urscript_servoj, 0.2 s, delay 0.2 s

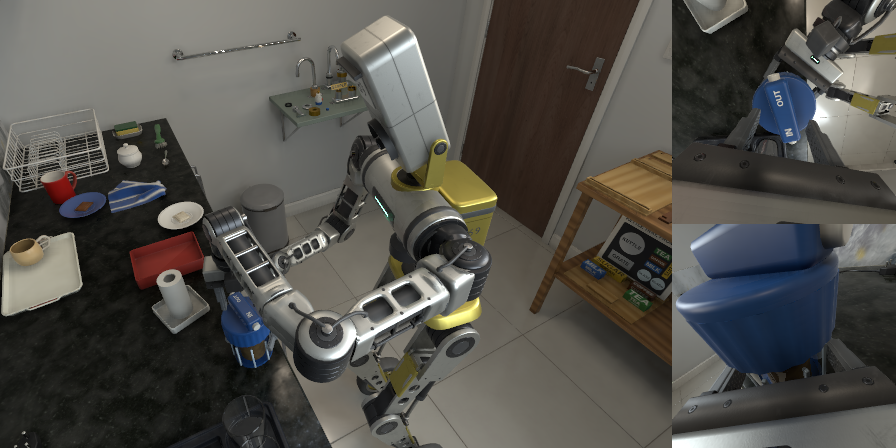R joints 10 15 -33 106 -123 38 -38, 449 50 54, 48 84 -26, 87 -50 0, 91. L joints 92 20 -80 91 -88 101 -27, 446 46 191, 0 0 -100, -99 14 0, 64. Torso joints 419. Base. Camera 418 653 872, -23 -74 -64, -95 30 -1
servoj([0.1806, 0.2599, -0.5767, 1.8423, -2.1477, 0.6660, -0.6623]) # right
rq_move(44) # right
servoj([1.6056, 0.3558, -1.3955, 1.5937, -1.5368, 1.7560, -0.4639]) # left
rq_move(106) # left
set_torso([0.419])
set_base([0.000, 0.000, 0.0000])

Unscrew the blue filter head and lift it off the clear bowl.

servoj([0.2381, 0.2981, -0.6009, 1.7981, -1.9864, 0.6871, -0.7675]) # right
rq_move(66) # right
servoj([1.5954, 0.3552, -1.3822, 1.5931, -1.5436, 1.7632, -1.4422]) # left
set_base([0.000, 0.000, -0.0001])
